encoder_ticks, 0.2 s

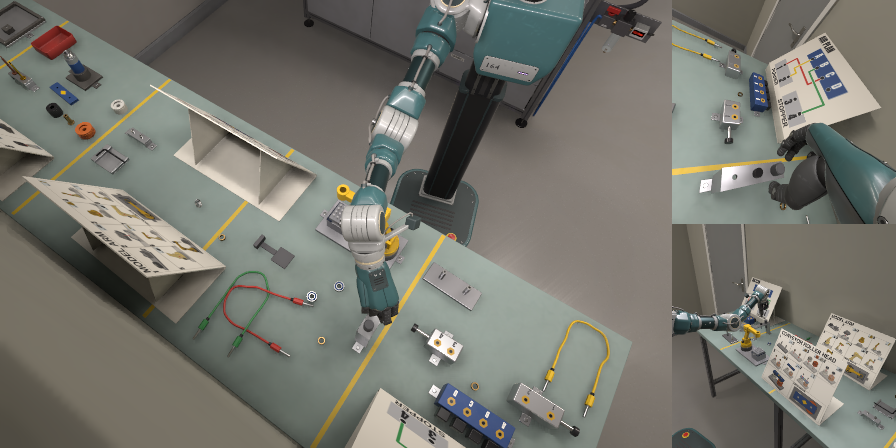R joints 66 8 -13 46 35 -79 -35, 760 -120 187, 1 -3 -100, 77 64 -1, 38, tips 15 20 125, 24 73 126, 6 73 125, -10 40 66, -22 39 60. Torso joints 760. Base. Camera 1037 -130 1076, -43 -14 -89, -33 94 0
2801,2136,1899,2568,2450,1146,1653,38,15,20,125,24,73,126,6,73,125,-10,40,66,-22,39,60,760,0,0,2048

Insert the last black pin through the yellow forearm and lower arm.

2805,2132,1911,2526,2486,1155,1585,38,15,20,125,24,73,126,6,73,125,-10,40,66,-21,39,60,760,0,0,2048
